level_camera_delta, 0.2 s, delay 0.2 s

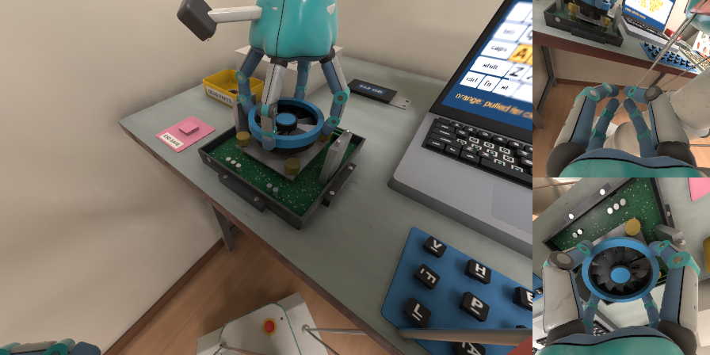R 26 143 225, -1 100 -1, 41 1 91, 93, tips 0 -54 124, 53 0 123, 0 53 123, -54 0 123. L -126 193 -26, 81 26 52, 41 -89 -19, 13, tips 0 14 123, 13 0 124, 0 -13 124, -13 0 123. Base. Head -21 50. Camera 1065, 0 77 64, 100 0 0

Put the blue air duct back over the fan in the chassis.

R500503500501501500485t500503500i493500500m500494500r507500500 L500500500500500500499t500500500i500500500m500500500r500500500 B500500500
